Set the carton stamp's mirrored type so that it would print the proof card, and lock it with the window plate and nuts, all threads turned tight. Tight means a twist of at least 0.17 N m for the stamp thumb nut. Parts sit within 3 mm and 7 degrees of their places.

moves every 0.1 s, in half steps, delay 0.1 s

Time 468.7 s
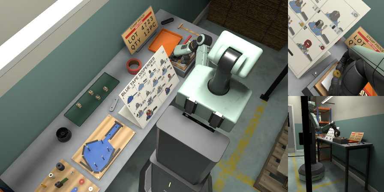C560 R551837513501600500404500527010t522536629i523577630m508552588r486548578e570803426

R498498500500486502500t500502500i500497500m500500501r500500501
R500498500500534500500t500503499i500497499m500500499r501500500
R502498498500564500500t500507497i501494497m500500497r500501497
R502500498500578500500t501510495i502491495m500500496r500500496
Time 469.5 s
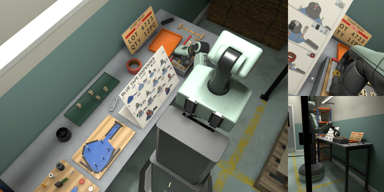C560 R552837513499600499438500578005t522539628i524574630m508552582r486549574e567809414

R500500498502564498500t500502499i500498499m500500501r500500501
R500500500502552498500t500499500i500500499m500500503r500500502
R500500500500530500500i500501500
R500500500500510500500t501499500i500501500m500500501
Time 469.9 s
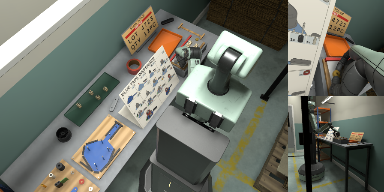C560 R552837513500600500478500597007t521538628i524574629m508552583r487549574e563813406

R500500500i500501500
Rt500498501i499502500
Rt500498500i500502500
Ri500501500
Ri500501500m500500502r500500502
Rm500500504r500500503
